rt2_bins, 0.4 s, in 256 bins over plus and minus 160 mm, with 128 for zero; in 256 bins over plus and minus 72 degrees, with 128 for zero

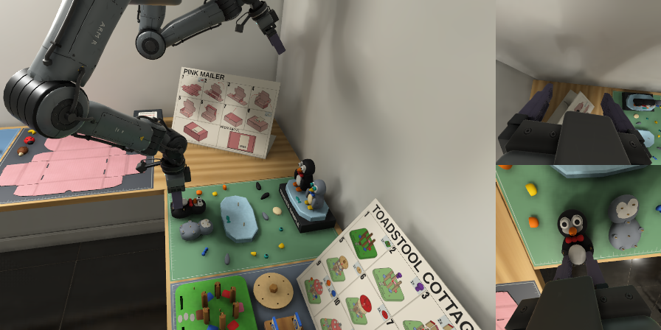R 33 -166 832, 0 0 -100, 13 -99 0, 29. L 410 252 1180, 56 0 -83, 0 -100 0, 94. Base. Camera 107 -920 1514, 15 79 -59, 99 -15 5

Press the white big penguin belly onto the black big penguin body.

0 128 128 124 128 128 128 251 128 128 128 128 128 128 0 128 128 128
